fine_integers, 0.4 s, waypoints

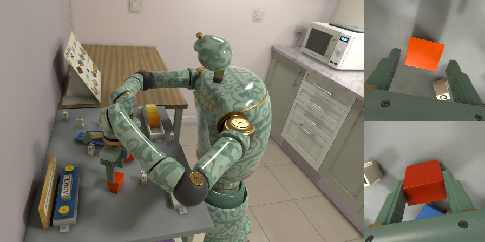R 498 124 47, -6 14 -99, 92 40 0, 49. L 532 270 75, 1 -1 -100, -36 -93 1, 64. Base. Camera 494 915 689, -21 -82 -53, -98 17 11
49839,12448,4686,-16477,-25199,-1296,4871,53162,27003,7549,30803,-5801,128,6376,0,0,0

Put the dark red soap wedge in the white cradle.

49159,11779,11021,-14982,-26069,-1191,4498,53123,27004,7596,30805,-5801,139,6376,2,-4,0
